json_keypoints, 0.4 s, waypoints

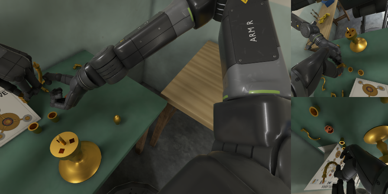R 506 -24 159, 68 74 -1, -18 14 -97, 13, tips 17 28 106, 17 67 107, 7 43 74, -10 41 66, -21 40 58. L 489 23 186, 9 6 -99, 65 75 10, 7, tips 15 -36 124, 23 -57 125, 6 -58 125, -10 -42 56, -22 -42 51. Base. Head -39 45. Camera 135 -52 499, 42 -44 -79, -62 -78 10
{"right": {"points": [424.3, -112.1, 161.2, 508.4, -26.1, 175.4, 502.7, -21.4, 143.6], "thumb": [17.2, 27.6, 106.1], "index": [17.3, 67.1, 107.4], "middle": [6.5, 43.3, 74.1], "ring": [-9.7, 41.1, 65.6], "little": [-21.4, 39.8, 58.5]}, "left": {"points": [477.8, 16.3, 305.1, 497.7, 33.0, 187.2, 480.4, 13.1, 184.5], "thumb": [15.0, -35.6, 123.6], "index": [22.9, -56.8, 125.0], "middle": [6.3, -57.6, 125.0], "ring": [-10.5, -42.2, 56.2], "little": [-21.9, -41.5, 50.7]}, "base": [0.0, 0.0, 0.000], "head": [-0.681, 0.791]}

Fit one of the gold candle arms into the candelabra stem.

{"right": {"points": [382.0, -127.3, 187.2, 487.7, -68.3, 181.2, 474.7, -57.5, 152.2], "thumb": [17.2, 27.2, 106.0], "index": [16.9, 67.3, 107.4], "middle": [6.5, 43.4, 73.4], "ring": [-9.8, 40.1, 65.8], "little": [-21.2, 38.8, 59.6]}, "left": {"points": [478.9, 17.0, 306.0, 495.9, 31.3, 187.7, 482.8, 16.3, 185.7], "thumb": [17.3, -56.9, 115.2], "index": [21.5, -45.5, 120.7], "middle": [5.4, -47.4, 119.8], "ring": [-10.2, -42.1, 56.4], "little": [-21.5, -41.5, 50.7]}, "base": [-0.1, 0.1, 0.000]}
